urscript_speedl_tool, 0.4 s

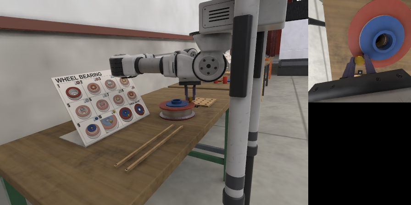R 179 238 947, 0 100 0, -97 0 26, 26. Base. Camera 324, -2 25 97, 100 7 0

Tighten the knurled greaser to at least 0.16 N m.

speedl(in_tool([0.000, 0.000, -0.002, 0.00, 0.00, 0.12]), a=5)
rq_move(254)
set_base([0.000, 0.000, 0.000])
